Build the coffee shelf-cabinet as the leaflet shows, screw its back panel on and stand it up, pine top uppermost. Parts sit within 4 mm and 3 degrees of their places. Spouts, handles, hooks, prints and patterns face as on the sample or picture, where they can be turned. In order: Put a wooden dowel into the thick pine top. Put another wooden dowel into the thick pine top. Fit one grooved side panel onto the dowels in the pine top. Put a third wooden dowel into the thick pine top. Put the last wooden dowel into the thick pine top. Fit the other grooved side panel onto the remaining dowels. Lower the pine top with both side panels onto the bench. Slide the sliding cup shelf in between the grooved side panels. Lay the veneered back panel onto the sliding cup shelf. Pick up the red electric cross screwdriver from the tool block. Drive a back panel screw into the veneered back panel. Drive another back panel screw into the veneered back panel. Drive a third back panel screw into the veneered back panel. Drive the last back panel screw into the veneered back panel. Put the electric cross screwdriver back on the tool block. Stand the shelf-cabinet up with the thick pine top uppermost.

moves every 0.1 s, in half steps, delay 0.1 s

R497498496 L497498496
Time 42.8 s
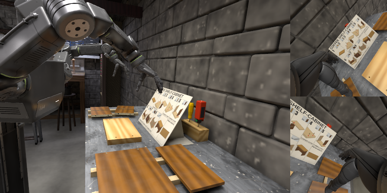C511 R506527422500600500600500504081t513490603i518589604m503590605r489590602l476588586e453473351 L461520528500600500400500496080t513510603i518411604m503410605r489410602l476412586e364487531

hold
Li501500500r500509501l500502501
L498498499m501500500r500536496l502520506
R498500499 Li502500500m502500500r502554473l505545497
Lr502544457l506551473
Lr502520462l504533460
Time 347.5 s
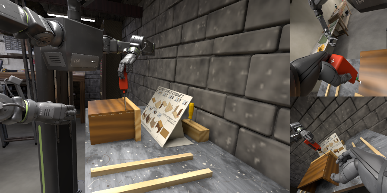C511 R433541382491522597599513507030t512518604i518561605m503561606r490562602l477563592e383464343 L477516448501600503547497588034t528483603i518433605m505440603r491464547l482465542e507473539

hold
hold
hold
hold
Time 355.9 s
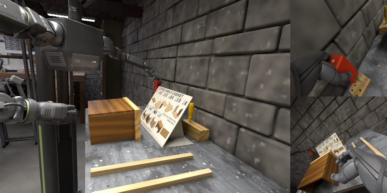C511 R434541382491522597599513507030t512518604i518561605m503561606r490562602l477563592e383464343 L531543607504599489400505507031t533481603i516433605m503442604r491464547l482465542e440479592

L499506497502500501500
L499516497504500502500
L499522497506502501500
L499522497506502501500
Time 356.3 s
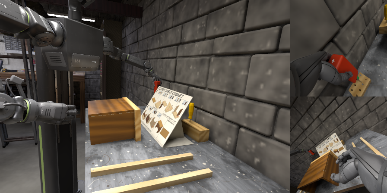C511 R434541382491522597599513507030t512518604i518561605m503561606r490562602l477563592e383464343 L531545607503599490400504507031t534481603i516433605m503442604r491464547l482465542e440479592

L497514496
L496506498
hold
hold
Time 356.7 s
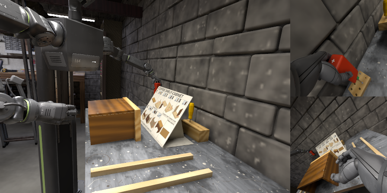C511 R434541382491522597599513507030t512518604i518561605m503561606r490562602l477563592e383464343 L531548607503600493400503508031t534481603i516433605m503442604r491464547l482465542e441479592

hold
hold
hold
L497494496
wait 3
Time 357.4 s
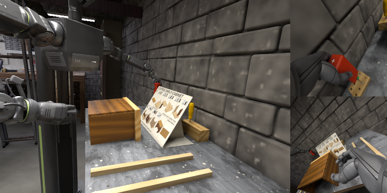C511 R434541382491522597599513507030t512518604i518561605m503561606r490562602l477563592e383464343 L531548607503600493400503508031t534481603i516433605m503442604r491464547l482465542e441479592

L495498502
hold
L495500502
L497502501
L497506501
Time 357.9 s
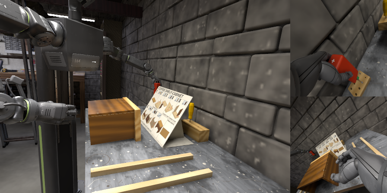C511 R434541382491522597599513507030t512518604i518561605m503561606r490562602l477563592e383464343 L531548607503600493400503508031t534481603i516433605m503442604r491464547l482465542e441480592

L498508499
L496510498
L496512498
hold
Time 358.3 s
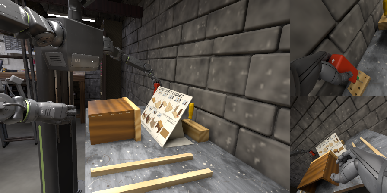C511 R434541382491522597599513507030t512518604i518561605m503561606r490562602l477563592e383464343 L531549607503600493400504508030t534481602i516433605m503442603r491464547l482465542e442480592

hold
hold
hold
hold
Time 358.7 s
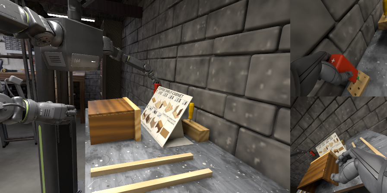C511 R433541382491522597599513507030t512518604i518561605m503561606r490562602l477563592e383464343 L531550607503600493400504508030t535481602i516433605m503443603r491464547l482465542e442480591

hold
hold
hold
hold
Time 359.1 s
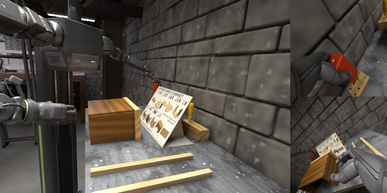C511 R433541382491522597599513507030t512518604i518561605m503561606r490562602l477563592e383464343 L531550607503600493400504508030t535481602i516433605m503443603r491464547l482465542e442480591

hold
hold
hold
hold
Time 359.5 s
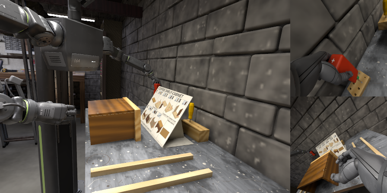C511 R433541382491522597599513507030t512518604i518561605m503561606r490562602l477563592e383464343 L531550607503600493400504508030t535481602i516433605m503443603r491464547l482465542e442480591

hold
hold
L497490501
L498472499
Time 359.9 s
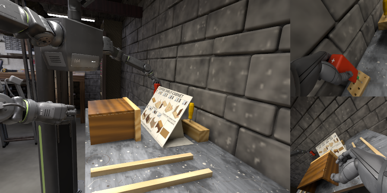C511 R433541382491522597599513507030t512518604i518561605m503561606r490562602l477563592e383464343 L531550607503600493400504508030t535481602i516433605m503443603r491464547l482465542e442480591

L499454497
L498442495
L495436488
L490434477500504500500
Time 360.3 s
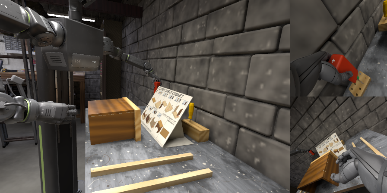C511 R434541382490522597599513507030t512518604i518561605m503561606r490562602l477563592e383464343 L531545607503600493400503508030t535481602i516433605m503443603r491464547l482465542e440478592

L478438448500510500500e456484502
L464444418500518500500t494471490i500516498m501510496
L454446394501524498500
L448446385500528500500
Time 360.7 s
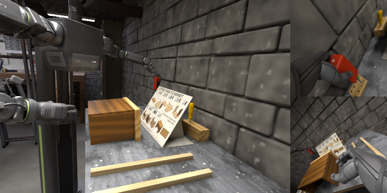C511 R434541382490522597599513507030t512518604i518561605m503561606r490562602l477563592e383464343 L528534599502600493401503513030t535481602i515433605m503443603r491464547l482465542e434475592

L449444378500528500500
L449444377500530500500
L452446376500530500500
L454448377499532502500e477494497
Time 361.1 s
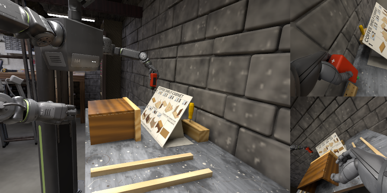C511 R434541382490522597599513507030t512518604i518561605m503561606r490562602l477563592e383464343 L520525579502600494404503529030t535481602i515434605m504442603r491464547l482465542e425470592

L457448376499534502500
L458448374497534501500
L460448373498536499500
L461450371500538500500
